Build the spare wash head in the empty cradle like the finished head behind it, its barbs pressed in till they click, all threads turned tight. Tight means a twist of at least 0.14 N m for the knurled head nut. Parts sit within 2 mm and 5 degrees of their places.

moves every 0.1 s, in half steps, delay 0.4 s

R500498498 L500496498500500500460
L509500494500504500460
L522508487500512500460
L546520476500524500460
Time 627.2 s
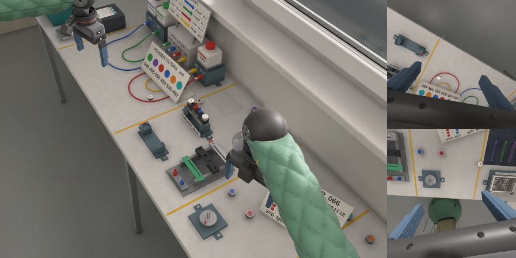C548 R539699376500600500575500434110e567662254 L426693496500600500425500566110e304657468

L572532465500538500470e575492519
L593540456500546500500e590490520
L602544452502552500500e603492522
L602542452502552500500e604496519
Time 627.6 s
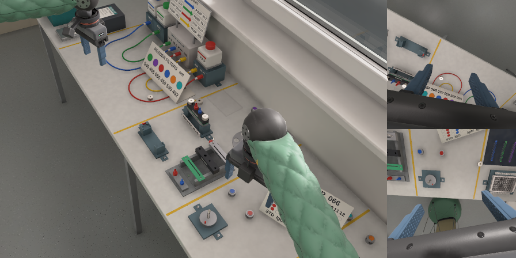C548 R539699377500600500575500434110e567662254 L431696495500600500431500572049e308657469

R497496496 L602544452500552500500e608504518
L602546452500552498500e612512518
L601544455500552498500e611514514
L602546452500554498500e617516511
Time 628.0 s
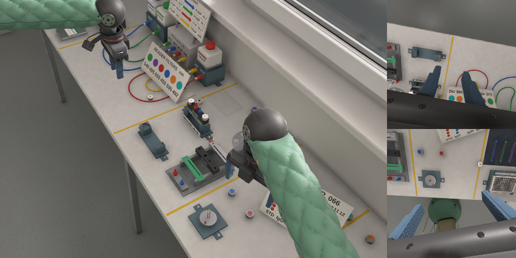C548 R540699377500600500575500434110e567662255 L451705486499600500460499592040e325654473

L604546452500554498500e620520506
L601544455500552500500e617524502
L601544455500552500500e616526498
L601544455500552498500e617528494
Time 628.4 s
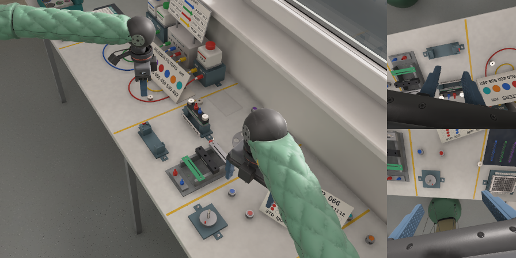C548 R540699376500600500575500434110e567662254 L473715477500600500497500600040e346656476

L599544455500552498500
L599546455500552498500
L599546455502552498500e617542482
L602546452502552498500e621542475
